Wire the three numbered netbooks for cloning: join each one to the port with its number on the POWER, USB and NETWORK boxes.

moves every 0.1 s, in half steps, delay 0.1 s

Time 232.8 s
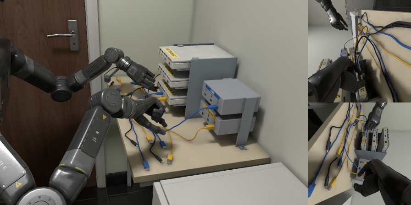C527 R511617436578562491517493598012t515527625i515566625m506543574r490540566l479539559e448617348 L504625526579558518472509595006t515468624i515438625m507457574r490460566l479461560e397638543

hold
L497492501
L496490500
L496488500
L496490500
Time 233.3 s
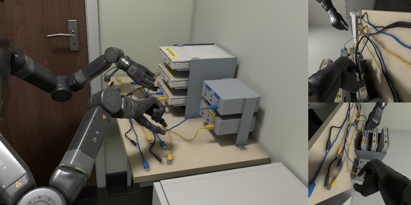C527 R511617436578562491517493598012t515527625i515566625m506543574r490540566l479539559e448617348 L503624526579558518472509596006t515468624i515438625m507457574r490460566l479461560e397638543

L496492500
hold
hold
Lt500498500i500503500
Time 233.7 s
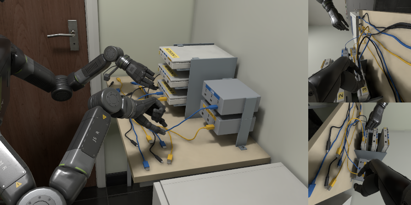C527 R511617435578562491517493598012t515527625i515566625m506543574r490540566l479539559e448617348 L503623526579558518472509596006t515468624i515438625m507457574r490460566l479461560e397637544

Lt500496500i501505500
Li501505500
Lt500496500i501506500
Lt500501500i500503500
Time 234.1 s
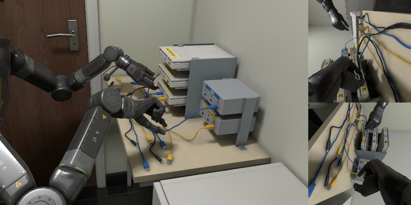C527 R511617435578562491517493598012t515527625i515566625m506543574r490540566l479539559e448617348 L503623526579558518472509595001t515465624i516442626m507457574r490460566l479461560e397637544

Lt501493498i501508497m500500499r500500499l500500499
Lt502484494i503515493m500500497r500500497l500500497
Lt503478491i504519491l501500497
Lt502479492m500500497r500500497
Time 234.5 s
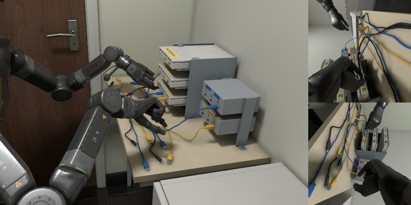C527 R511617436578562491517493598012t515527625i515566625m506543574r490540566l479539559e448617348 L503623526579558518472509595000t515464624i519444625m507457572r490460564l479461557e397637544

L498498499i500519491m500500497r500500497l501499497
L498502499t503483494i494519491m500500497r500500497
L500504500i492513494m500500497r500500497
L503504499i494513494m500500497r500500497l500500498
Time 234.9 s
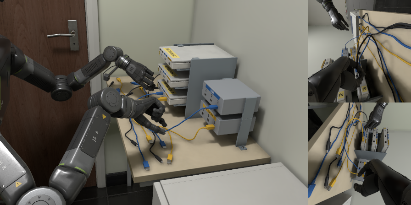C527 R511617436578561491517493598012t515527625i515566625m506543574r490540566l479539559e448617348 L502623526579558518472509595000t507458621i521448624m507457569r490460561l479460555e396638544

L509502504t509487495i499515492m500500497l500500498
L515502506
L519502508t510486495i499514493m500500497r500499498l500499498
L514498503t506494499i498504499
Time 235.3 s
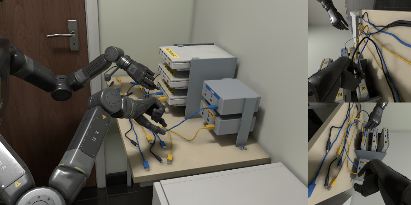C527 R511617436578562491517493598012t515527625i515566625m506543574r490540566l479539559e448617348 L505624527579558518472509596000t511452619i521456620m507457565r491460558l479460552e398637543

L506494502t505501502i497498502m500499498
L504496502t505502501i497498501r499499499l500499499
Lt506498500i499503499m500498499
Lt507494498i500505498r499499499
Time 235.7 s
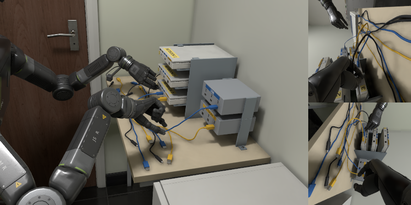C527 R511617435578561491517493598012t515527625i515566625m506543574r490540566l479539559e448617348 L506624527579559518472509596000t509455621i519455622m507456562r490459557l478459551e398636543

Lt507492498i500506498r500498499
Lt508490496i501508496
Lt508488496i501510495m500500501
Lt509488495i502510495
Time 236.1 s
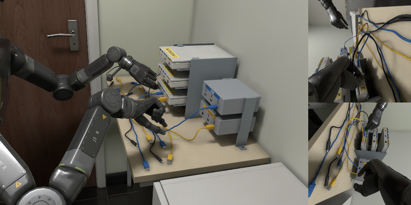C527 R511617435578562491517493598012t515527625i515566625m506543574r490540566l479539559e448617348 L506624527579559518472509596000t508453620i519457621m506455562r490457556l478458551e399636543

hold
hold
L498498499500500500500
hold
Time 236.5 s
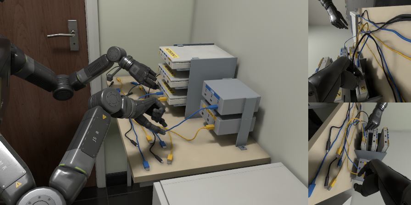C527 R511617436578562491517493598012t515527625i515566625m506543574r490540566l479539559e448617348 L506624527579559517472509596000t508452620i519457621m506455562r490457556l478458551e399636543

hold
hold
hold
hold
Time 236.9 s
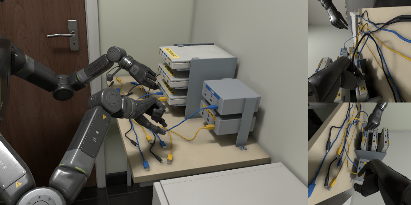C527 R511617436578562491517493598012t515527625i515566625m506543574r490540566l479539559e448617348 L506624527579559517472509596000t508452620i519457621m506455562r490457556l478458551e399636543

hold
hold
Lt508494498i501504497m500500502r500500501l500500501
Lt507505502i498493502m500501504r500501504l501501503
